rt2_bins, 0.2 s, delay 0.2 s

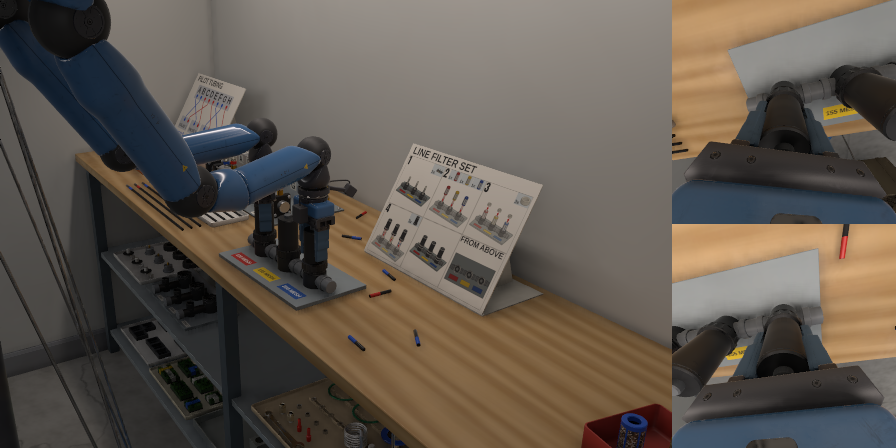R 580 -110 94, 0 0 -100, -1 -100 0, 48. L 581 110 95, 0 0 -100, -42 -91 0, 47. Base. Camera -237 -1327 711, 55 76 -35, 81 -58 0

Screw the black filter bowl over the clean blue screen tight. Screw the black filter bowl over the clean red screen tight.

0 128 128 128 128 128 38 154 128 128 128 128 128 39 155 128 128 128
